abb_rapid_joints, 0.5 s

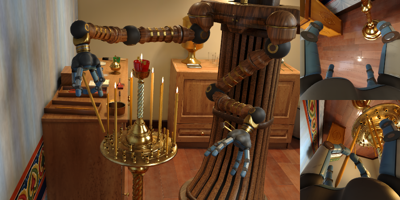R joints 25 90 -71 44 95 -87 -99, 947 -198 324, 14 40 -91, -50 82 28, 4, tips 0 -12 163, 116 0 176, 0 12 163, -116 0 177. L joints -88 48 136 139 12 -85 18, 520 251 -7, 69 -13 -71, -17 -99 2, 195, tips 0 110 179, 110 0 179, 0 -110 179, -110 0 179. Torso joints 363. Camera 1905 986 852, -71 -62 -34, -67 74 4
T_ROB_R: MoveAbsJ [24.9,89.7,-70.7,44.2,95.3,-87.1,-99.0], vmax, fine, tool0;
T_ROB_R: g_MoveTo 4.1;
T_ROB_R: Set_thumb [0.0,-11.6,162.9];
T_ROB_R: Set_index [116.1,-0.1,176.5];
T_ROB_R: Set_middle [0.1,12.1,163.2];
T_ROB_R: Set_ring [-115.7,-0.3,176.8];
T_ROB_L: MoveAbsJ [-88.4,48.4,135.9,138.6,11.7,-85.0,18.4], vmax, fine, tool0;
T_ROB_L: g_MoveTo 195.4;
T_ROB_L: Set_thumb [0.0,109.8,178.8];
T_ROB_L: Set_index [109.8,0.0,178.8];
T_ROB_L: Set_middle [0.0,-109.8,178.8];
T_ROB_L: Set_ring [-109.8,0.1,178.8];
Set_torso [362.8];

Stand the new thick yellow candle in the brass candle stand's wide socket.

T_ROB_R: MoveAbsJ [27.0,88.0,-70.9,50.4,94.5,-86.0,-95.8], vmax, fine, tool0;
T_ROB_R: g_MoveTo 0.0;
T_ROB_R: Set_thumb [0.0,-2.7,155.9];
T_ROB_R: Set_index [115.7,-0.1,176.6];
T_ROB_R: Set_middle [-0.7,-2.9,151.2];
T_ROB_R: Set_ring [-115.3,-0.3,177.0];
T_ROB_L: MoveAbsJ [-88.3,48.3,135.9,138.5,11.6,-85.1,18.4], vmax, fine, tool0;
T_ROB_L: Set_index [109.9,0.0,178.8];
T_ROB_L: Set_ring [-109.9,0.1,178.8];
